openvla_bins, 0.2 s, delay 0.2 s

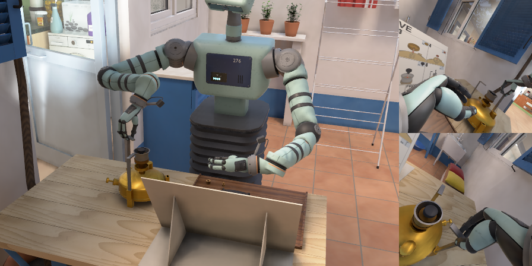R -255 13 1481, -3 92 40, -74 25 -62, 8, tips 13 27 104, 17 48 105, 4 47 105. L 49 90 1349, -71 -10 70, 70 -22 68, 17, tips 13 -24 105, 18 -54 105, 3 -54 105. Base. Camera 805, 3 -92 -39

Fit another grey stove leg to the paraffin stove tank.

129 131 129 128 128 128 0 128 128 128 128 128 128 128 128 128 128 128 128 128 128 128 56 128 128 128 128 128 128 128 128 128 128 128 128
